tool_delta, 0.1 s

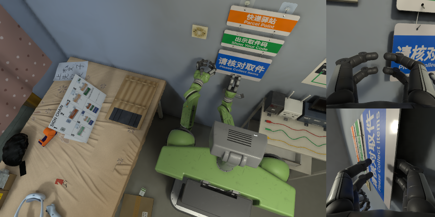R 388 1080 722, 20 -81 55, 28 59 76, 39, tips 18 -27 147, 18 27 147, -18 28 147, -18 -27 146. L 208 995 768, 46 0 89, 89 0 -46, 10, tips 18 13 130, 18 -13 131, -18 -13 130, -18 13 131. Base. Camera 1416, -6 90 43, 100 7 0

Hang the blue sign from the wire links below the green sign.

R500506497491500500501t500500500i500500500m500500500r500500500 L500500500500500500499i500500500m500499500r500500500 B500500500
